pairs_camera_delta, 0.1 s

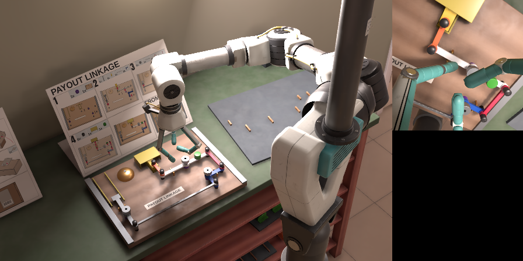R -64 82 1805, 4 72 70, 84 -40 37, 12, tips 0 -6 203, 14 8 146, -13 8 146. Base. Camera 1395, -4 -72 -70

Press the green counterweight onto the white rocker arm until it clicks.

position x=+52 y=-22 z=+22 rotation rx=-0.2 ry=+0.1 rz=-0.2 grip=-3 thumb thumb_x=+0 thumb_y=+5 thumb_z=-3 index index_x=+0 index_y=+0 index_z=+0 middle middle_x=+0 middle_y=+0 middle_z=+1 | base forward=+0 left=+0 turn_left=+0.0
